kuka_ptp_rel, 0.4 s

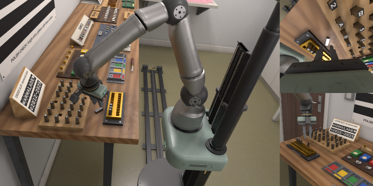R joints 6 20 23 110 -23 68 -33, 450 41 62, -17 -30 -94, 88 -47 -1, 23. Torso joints 418. Base. Camera 351 773 687, -8 -79 -60, -99 1 11

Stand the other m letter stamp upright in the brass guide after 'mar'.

PTP_REL {A1 -5.08, A2 9.23, A3 -2.86, A4 -9.61, A5 -0.45, A6 10.90, A7 12.44}
